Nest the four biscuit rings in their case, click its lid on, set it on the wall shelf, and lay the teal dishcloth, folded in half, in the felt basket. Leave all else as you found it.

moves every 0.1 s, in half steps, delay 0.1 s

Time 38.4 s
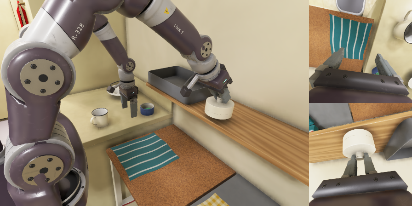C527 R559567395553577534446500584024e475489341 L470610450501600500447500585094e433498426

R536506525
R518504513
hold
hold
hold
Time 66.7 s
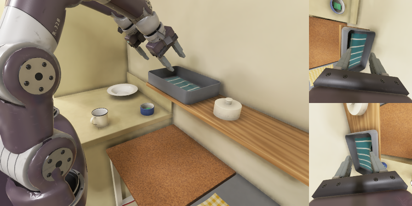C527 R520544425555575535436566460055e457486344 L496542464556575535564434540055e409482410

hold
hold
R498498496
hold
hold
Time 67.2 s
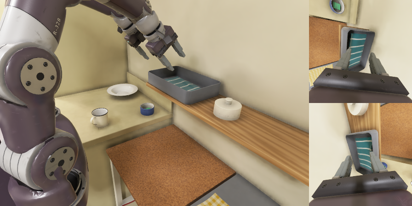C527 R520544425556575535436566459055e456486343 L497542465556575535564434540055e407482409

hold
hold
L498498499
hold
hold
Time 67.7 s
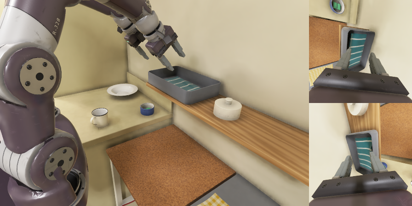C527 R520544425555575535436566459055e456486343 L497542465556575535564434540055e407482409

hold
hold
hold
hold
hold
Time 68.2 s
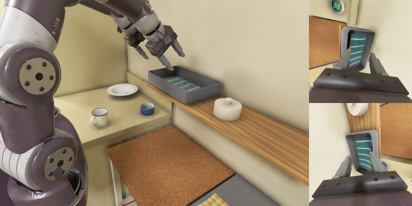C527 R520544425555575535436566459055e456486343 L497542465556575535564434540055e407482409

done
